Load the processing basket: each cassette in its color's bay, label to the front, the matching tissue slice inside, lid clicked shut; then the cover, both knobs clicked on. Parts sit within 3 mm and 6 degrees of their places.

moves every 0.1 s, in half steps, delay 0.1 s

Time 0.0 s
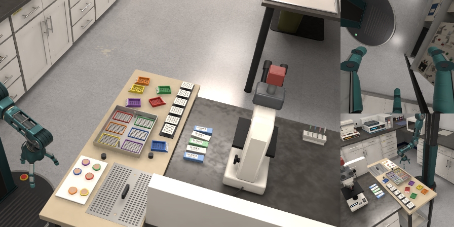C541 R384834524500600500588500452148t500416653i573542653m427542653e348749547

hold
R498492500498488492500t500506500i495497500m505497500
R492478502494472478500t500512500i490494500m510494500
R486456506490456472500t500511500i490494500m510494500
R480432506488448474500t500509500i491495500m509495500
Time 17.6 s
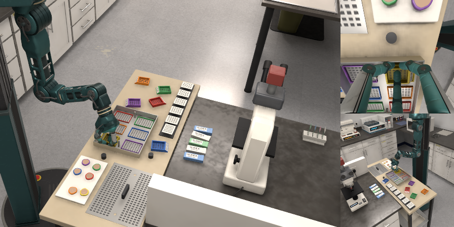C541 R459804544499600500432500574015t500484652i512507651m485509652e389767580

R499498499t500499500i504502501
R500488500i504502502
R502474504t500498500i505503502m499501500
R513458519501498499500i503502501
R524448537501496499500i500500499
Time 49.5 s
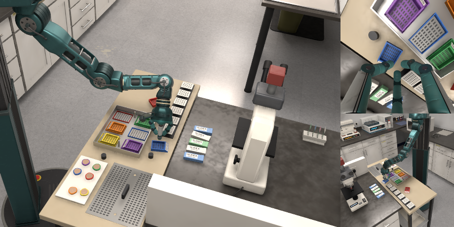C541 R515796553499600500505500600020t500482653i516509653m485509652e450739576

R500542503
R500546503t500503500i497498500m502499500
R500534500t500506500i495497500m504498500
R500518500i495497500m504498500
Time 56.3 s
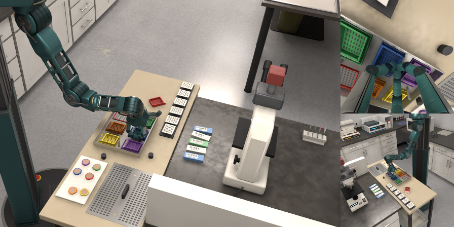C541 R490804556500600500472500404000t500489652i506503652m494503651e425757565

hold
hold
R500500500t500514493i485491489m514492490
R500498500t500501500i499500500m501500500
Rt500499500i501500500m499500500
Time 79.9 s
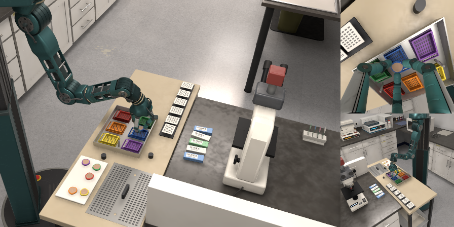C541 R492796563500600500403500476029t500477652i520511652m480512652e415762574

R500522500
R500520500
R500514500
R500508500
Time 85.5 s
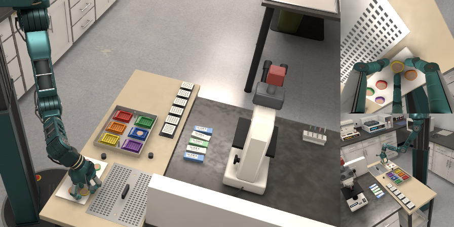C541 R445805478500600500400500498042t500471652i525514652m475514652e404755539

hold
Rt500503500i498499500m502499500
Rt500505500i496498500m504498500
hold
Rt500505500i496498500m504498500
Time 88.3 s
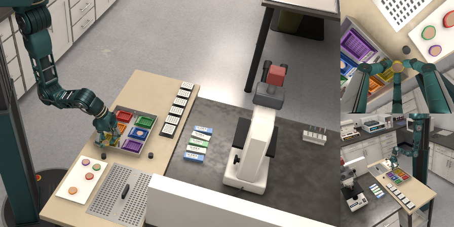C541 R458796539500600499400500494029t500478652i520512652m480512652e394766575

R514500560
R508500534
R504500514
hold
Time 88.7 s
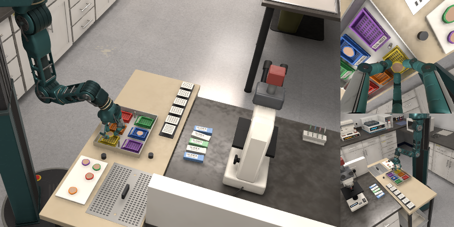C541 R461796551500600500400500494029t500478652i520512652m480512652e391767579

hold
hold
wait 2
R501502499
R500510497
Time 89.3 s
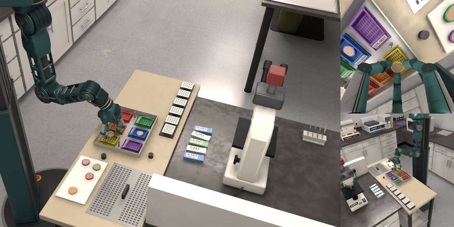C541 R461796551500600500400500494029t500478652i520512652m480512652e391767579

R500518497
R500522500
R500520500
R500512500
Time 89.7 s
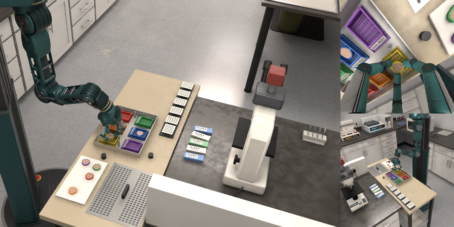C541 R461799550500600500400500494029t500478652i520512652m480512652e390767579

R500508500
hold
R500502500
hold
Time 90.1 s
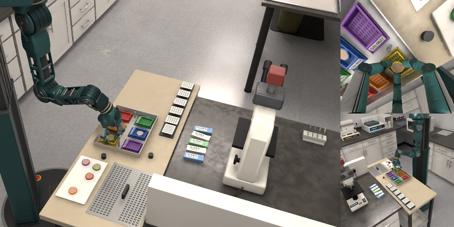C541 R461802550500600500400500494029t500478652i520512652m480512652e389767580

hold
Rt500502500i497498499m503498499
R500498500t500499500i499500500m501500500
Ri501500500m499500500
R500496500t500499500i502501500m498501500
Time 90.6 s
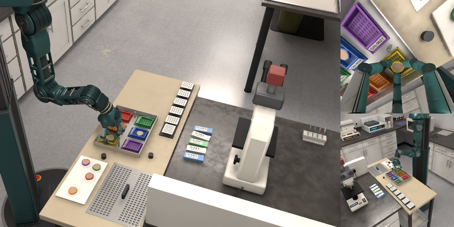C541 R461801550500600500400500494031t500477652i521512652m479512652e389767580

Rt500498500m498501500
hold
R500498500t500498500i501501500
hold
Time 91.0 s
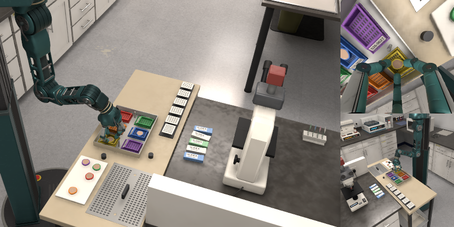C541 R461801550500600500400500494035t500475652i522513652m477513652e389767580

Rt500499500i501501500
Rt500499500m499500500
R500498500t500497500i502501500m497501500
R498490496i502501500
R495480488500498500500
R486476464
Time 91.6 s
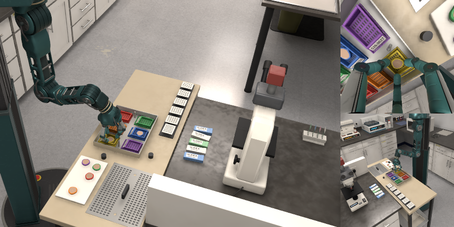C541 R461800550500600500400500494040t500471652i524514652m475514652e390767579

R476478439500496500500
R468486418499496501500
R466494409499494501500
R464500404
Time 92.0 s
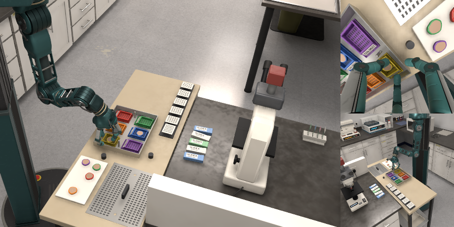C541 R456796539500600500400500491042t500471652i525514652m475515652e393766576

R463500403500496500500
R463500403500494500500
R463500403499494501500
R463500403499494501500
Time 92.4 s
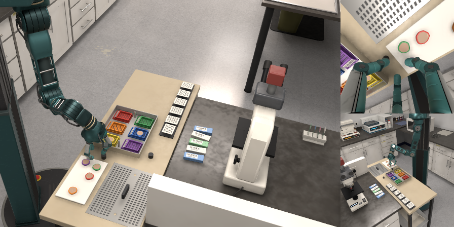C541 R448796518501600500401501487042t500471652i525514652m475515652e397765566

R463500403
R463500403499496501500
R464498404499494501500
R465498410500494500500
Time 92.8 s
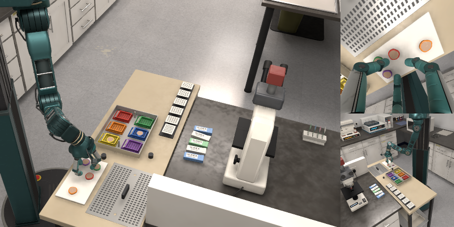C541 R441796497500600500401500484042t500471652i525514652m475515652e400761552

R470500420500496500500
R478500443
R488498468497498500500
R495498488
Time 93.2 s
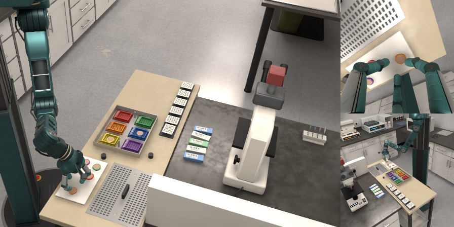C541 R434796481500600501402500481042t500471652i525514652m475515652e400755539

hold
hold
hold
hold
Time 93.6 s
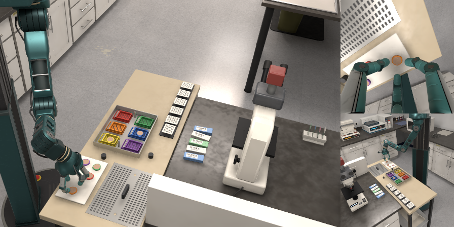C541 R434795479500600499402500480042t500471652i525514652m475515652e400754538

hold
R501502501
R500512503
R499524504501502501500
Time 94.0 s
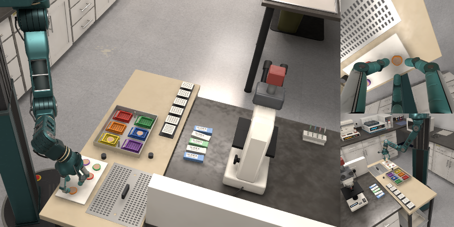C541 R434796479500600499402500480042t500471652i525514652m475515652e400754538

R499536501
R500542500500500500500
R500534500
R500518500
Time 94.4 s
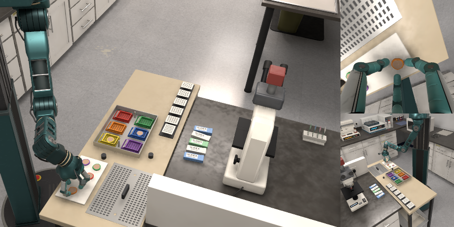C541 R434803480500600500402500480042t500471652i525514652m475515652e399755539

R500506500
R499504501
hold
Rt500502500i498499500m502499500
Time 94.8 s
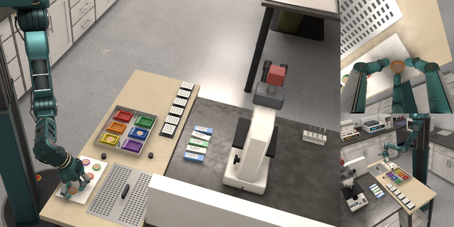C541 R434805480500600500402500480041t500471652i525514652m475515652e399755539

Rt500505500i496498500m504498500
hold
Rt500505500i496498500m504498500
Rt500505500i496498500m504498500
Ri496498500
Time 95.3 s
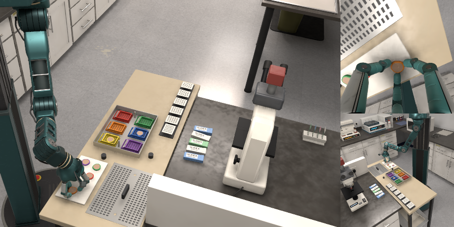C541 R434805480500600500402500480033t500476652i521512652m478513652e399755539

Rt500501499i498499499m502499499
Rt500504498i494497497m506497497
Rt500505498i493496497m507496497
hold
Rm506497498
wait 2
R500490503
R502478510
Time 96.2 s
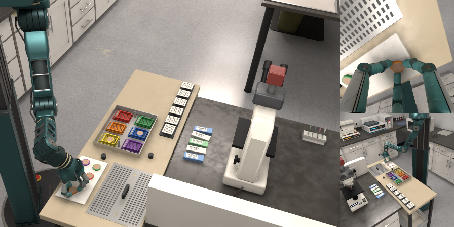C541 R434805480500600500402500480029t500478652i520511652m480512652e399755539

R510462528
R517458550
R526470573
R533486590500498500500
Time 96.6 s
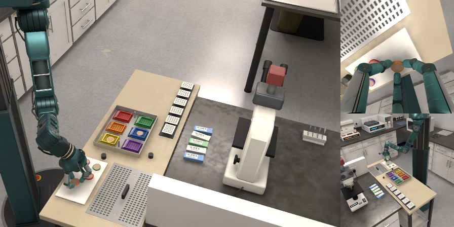C541 R436797487500600499402500480029t500478652i520511652m480512652e399757543

R536498598
R536500598503498500500
R536500596503498500500
R536500598
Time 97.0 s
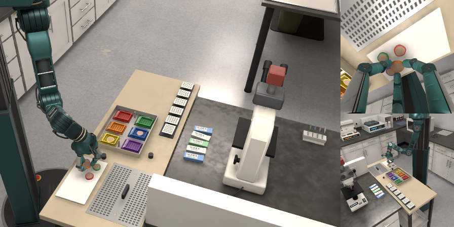C541 R444796507500600500402500479029t500478652i520511652m480512652e399763557

R536502598500498500500
R536502598
R534500597501498499500
R534500597
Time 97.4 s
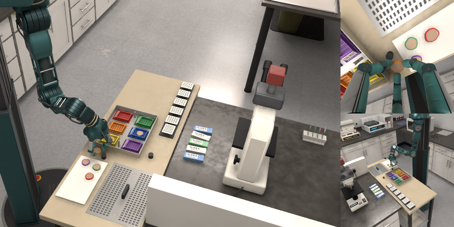C541 R451796528499600499402499478029t500478652i520511652m480512652e396766570

R534500597
R536500596500498500500
R537500597
R536500596501498499500
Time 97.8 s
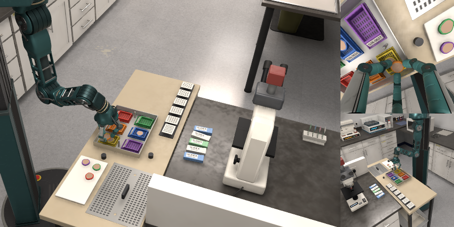C541 R459796549499600499403499477029t500478652i520511652m480512652e392767577

R533500593
R529500582
R521500558
R512500532
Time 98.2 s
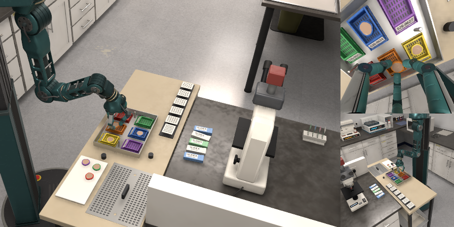C541 R465796567500600499403499476029t500478652i520511652m480512652e391767580

R505500512
hold
R500500500
hold
R500500500500498500500
